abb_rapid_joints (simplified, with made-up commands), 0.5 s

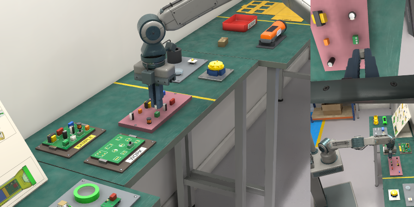R joints -132 -64 -119 86 -60 66 -51, 630 -140 65, 0 -1 -100, -96 27 -1, 8. Torso joints 512. Camera 228 1155 700, 27 -86 -42, -96 -27 -7
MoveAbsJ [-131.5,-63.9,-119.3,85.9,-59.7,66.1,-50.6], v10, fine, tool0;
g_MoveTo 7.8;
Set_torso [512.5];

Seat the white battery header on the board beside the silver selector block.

MoveAbsJ [-144.9,-64.4,-119.7,83.9,-59.1,66.3,-39.2], v300, fine, tool0;
g_MoveTo 0.0;
